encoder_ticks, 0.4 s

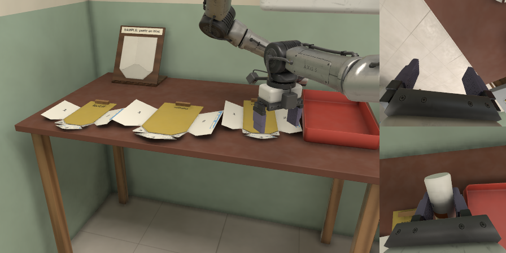R joints -53 18 -75 87 0 -74 -109, -439 -54 78, -76 -10 -64, -13 99 0, 41. L joints 56 -10 -123 119 48 -87 0, 93 -82 143, -1 0 -100, -64 77 0, 94. Torso joints 513. Base. Camera 924 -67 516, -86 -26 -43, -28 96 0
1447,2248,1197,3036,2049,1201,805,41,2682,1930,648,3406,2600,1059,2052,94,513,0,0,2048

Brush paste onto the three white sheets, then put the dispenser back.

1444,2261,1174,3063,2044,1187,830,36,2682,1930,647,3406,2599,1059,2053,94,513,0,0,2048
